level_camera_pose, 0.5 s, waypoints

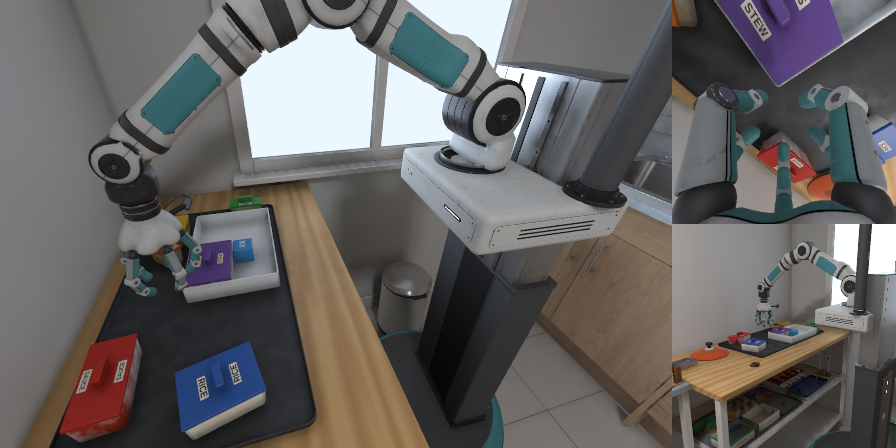R -340 429 457, -1 100 0, 30 0 -95, 68, tips 0 -44 146, 39 -13 146, 24 33 147, -24 33 146, -39 -13 146. Base. Camera 1428, 0 55 84, 100 -1 0
R415607364499600500530500405068t500500500i500500500m500500500r500500500l500500500 B500500500

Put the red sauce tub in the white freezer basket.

R404611320495600499534500406067t500502500m500501500
